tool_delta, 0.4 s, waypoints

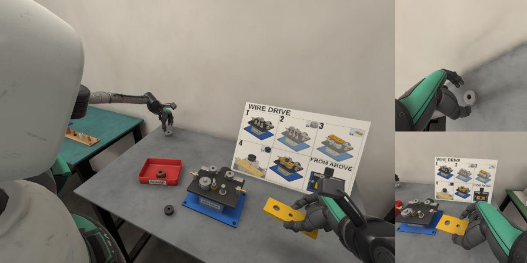R 212 386 256, -44 83 35, 62 -1 78, 24, tips 16 19 124, 16 72 125, 6 45 63, -10 42 56, -22 42 51. L -176 509 889, 1 100 1, -26 1 -97, 56, tips 15 -11 124, 24 -82 125, 6 -82 126, -10 -40 66, -21 -39 60. Base. Camera 569, -1 52 85, 100 2 0

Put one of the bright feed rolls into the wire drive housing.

R500500500500500500485t503528492i502471490m500500500r500500500l500500500 L500500506500500500497t500497500i500502500m500502500r500499499l501500499 B500500500
